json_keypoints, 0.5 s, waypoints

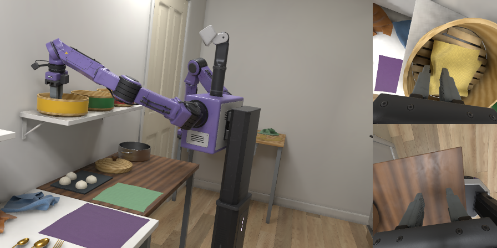R 362 -362 907, 2 -10 -100, -99 -17 0, 44. L 555 507 1233, 10 -12 -99, 29 -94 15, 22. Base. Camera -567 1549 1457, 43 -88 -18, -88 -45 11
{"right": {"points": [359.7, -350.4, 1026.8, 393.7, -356.4, 907.5, 330.6, -367.3, 907.3]}, "left": {"points": [543.4, 521.5, 1351.3, 561.6, 486.8, 1235.9, 549.2, 526.9, 1229.7]}, "base": [0.0, 0.0, 0.000]}

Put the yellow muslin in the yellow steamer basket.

{"right": {"points": [359.6, -351.1, 1026.6, 393.6, -356.9, 907.3, 330.5, -367.9, 907.1]}, "left": {"points": [542.4, 494.7, 1378.8, 576.2, 471.3, 1264.9, 569.7, 502.4, 1261.1]}}
